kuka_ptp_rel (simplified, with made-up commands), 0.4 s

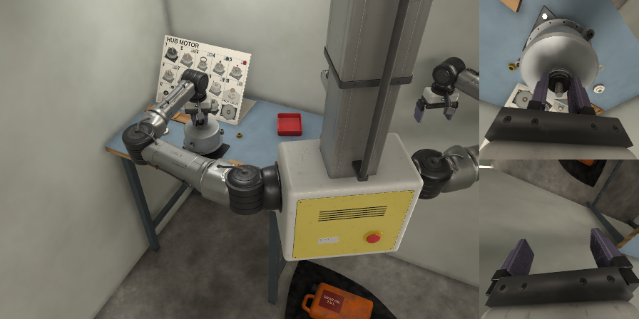R joints 101 82 -91 118 96 -98 37, 400 -434 1022, 0 0 -100, 0 100 0, 94. L joints 83 55 -81 90 86 -94 30, 564 365 954, 0 0 -100, 8 100 0, 33. Torso joints 272. Base. Camera -668 272 1922, 72 -3 -69, -8 -100 -4

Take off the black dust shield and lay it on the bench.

L: PTP_REL {A1 0.58, A2 -0.03, A3 0.32, A4 0.01, A5 0.32, A6 -0.80, A7 0.03}
L: GRIP(0.0)
